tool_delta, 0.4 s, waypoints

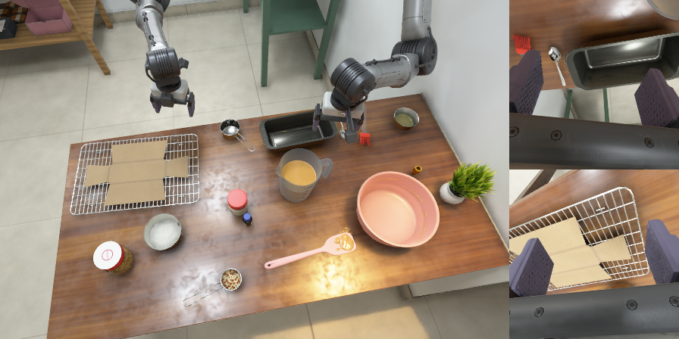R -253 749 596, -6 100 -5, 99 6 -11, 94. L 216 685 484, 0 100 0, -99 0 14, 94. Base. Camera 896, -1 89 45, 100 1 0

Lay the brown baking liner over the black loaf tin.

R456465542527471474442 L500500500 B500500500
